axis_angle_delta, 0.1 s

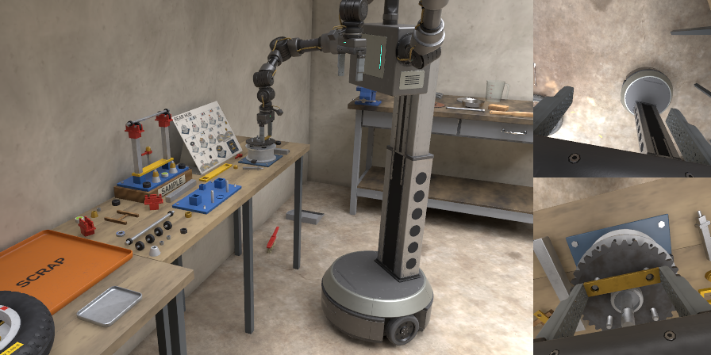R 464 -389 131, 0 0 -100, 70 72 0, 85. L 449 374 541, 0 0 -100, 0 -100 0, 110. Base. Camera 1288 1807 785, -33 -88 -35, -94 35 0

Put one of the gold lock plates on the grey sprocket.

right position: 0.0 0.0 -0.9; gripper: 7.5
left position: 0.0 0.0 0.0
base: 0.0 0.0 0.0
